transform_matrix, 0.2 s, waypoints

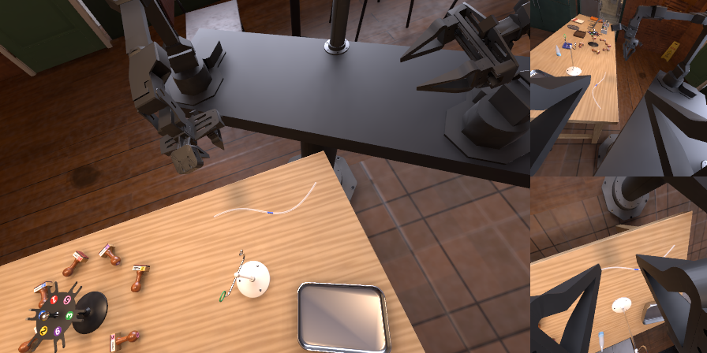R 386 -182 985, -11 21 -97, -58 78 23, 43. L 224 201 1147, 45 -83 -33, -87 -49 2, 66. Camera 615 123 1495, -35 -28 -90, -33 93 -16
right matrix: -0.809 -0.578 -0.105 0.386 -0.587 0.783 0.208 -0.182 -0.038 0.230 -0.972 0.985; gripper: 0.043
left matrix: 0.176 -0.873 0.455 0.224 -0.282 -0.487 -0.826 0.201 0.943 0.017 -0.332 1.147; gripper: 0.066

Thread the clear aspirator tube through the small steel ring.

right matrix: -0.639 -0.766 -0.065 0.400 -0.768 0.633 0.098 -0.172 -0.034 0.113 -0.993 0.966; gripper: 0.039
left matrix: 0.176 -0.873 0.455 0.224 -0.282 -0.487 -0.827 0.201 0.943 0.018 -0.332 1.147
